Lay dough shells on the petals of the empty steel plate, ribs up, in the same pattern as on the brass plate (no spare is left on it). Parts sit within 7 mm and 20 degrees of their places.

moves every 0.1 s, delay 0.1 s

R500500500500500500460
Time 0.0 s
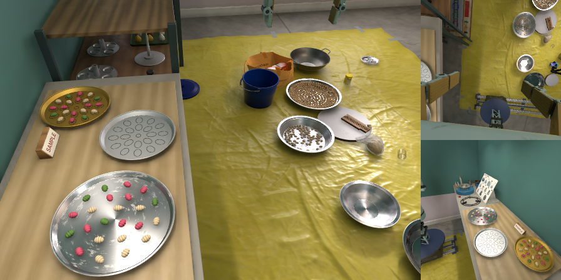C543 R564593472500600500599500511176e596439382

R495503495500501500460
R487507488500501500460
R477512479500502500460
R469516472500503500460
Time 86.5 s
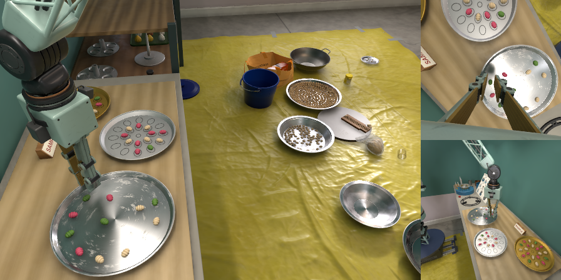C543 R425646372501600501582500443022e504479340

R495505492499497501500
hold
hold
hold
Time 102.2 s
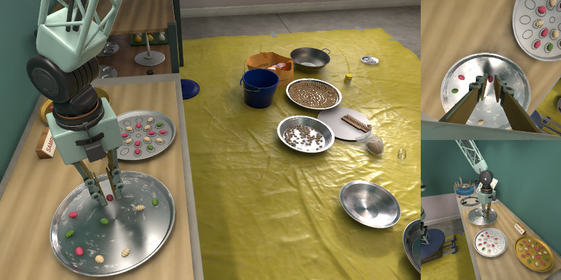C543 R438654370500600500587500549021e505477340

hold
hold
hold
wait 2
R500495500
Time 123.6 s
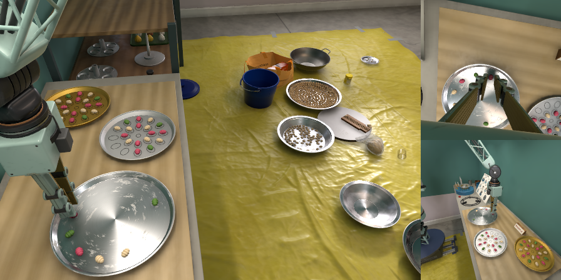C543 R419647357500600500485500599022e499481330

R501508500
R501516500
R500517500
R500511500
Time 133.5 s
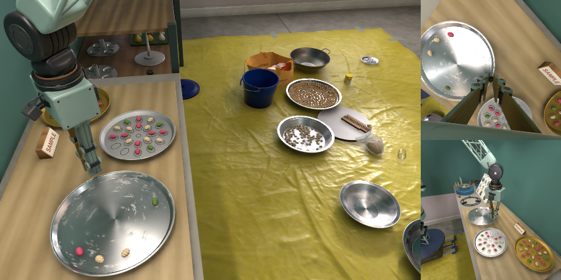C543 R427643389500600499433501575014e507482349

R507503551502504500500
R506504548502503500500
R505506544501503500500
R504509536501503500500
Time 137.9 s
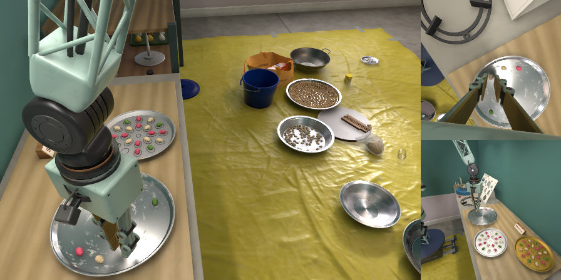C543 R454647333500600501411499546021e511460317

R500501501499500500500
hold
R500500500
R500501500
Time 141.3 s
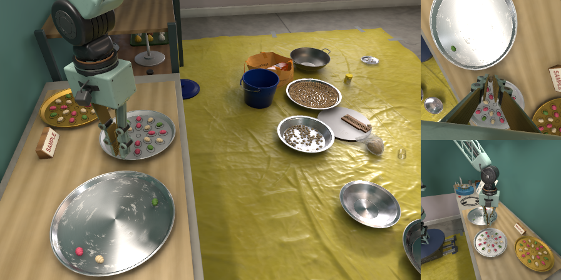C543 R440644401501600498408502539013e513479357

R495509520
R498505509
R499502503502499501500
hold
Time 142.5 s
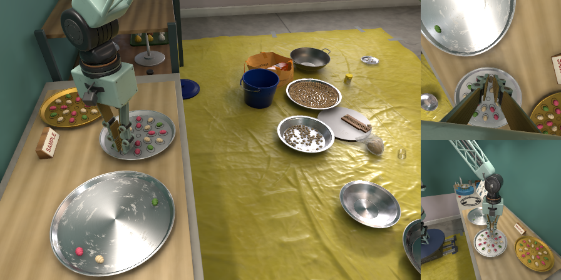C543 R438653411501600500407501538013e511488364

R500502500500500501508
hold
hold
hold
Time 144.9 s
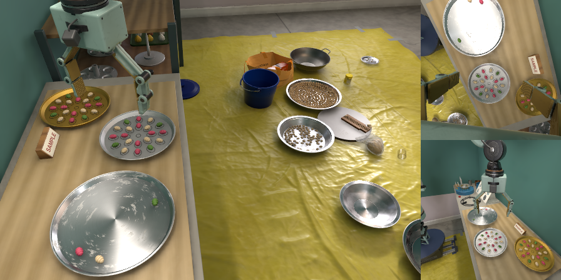C543 R438617411500600500407500538176e521468357

hold
hold
hold
hold
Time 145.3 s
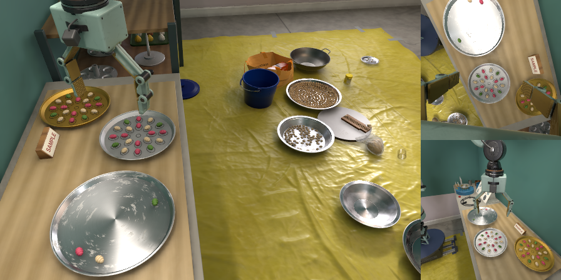C543 R438617411500600500407500538176e521468357

hold
hold
hold
hold
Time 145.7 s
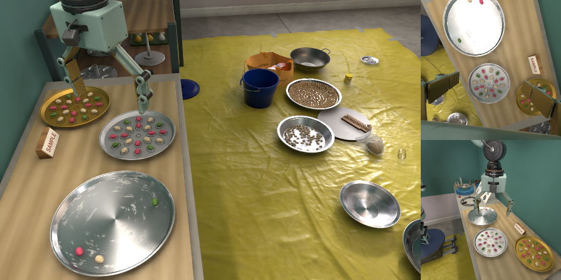C543 R438617411500600500407500538176e521468357

done
